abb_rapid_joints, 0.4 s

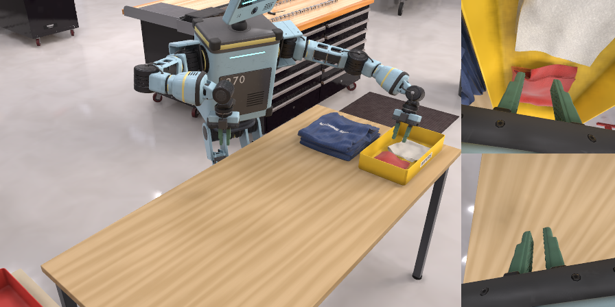R joints 114 50 -103 105 -82 86 -96, 451 -261 246, -1 0 -100, 52 86 -1, 16. L joints 83 56 -89 37 -60 75 86, 516 564 92, 15 -38 -91, 92 39 -1, 38. Torso joints 504. Base. Camera 1933 -871 1138, -79 34 -51, 41 91 -2
T_ROB_R: MoveAbsJ [114.2,50.2,-102.8,104.8,-81.9,85.9,-95.7], vmax, fine, tool0;
T_ROB_R: g_MoveTo 16.0;
T_ROB_L: MoveAbsJ [83.3,56.1,-88.9,36.5,-59.9,74.9,85.6], vmax, fine, tool0;
T_ROB_L: g_MoveTo 38.4;
Set_torso [504.1];
Set_base [0.0,0.0,0.0];

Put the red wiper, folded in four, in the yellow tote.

T_ROB_L: MoveAbsJ [85.4,55.1,-95.1,47.6,-70.5,67.8,100.7], vmax, fine, tool0;
Set_base [0.0,-0.2,0.0];
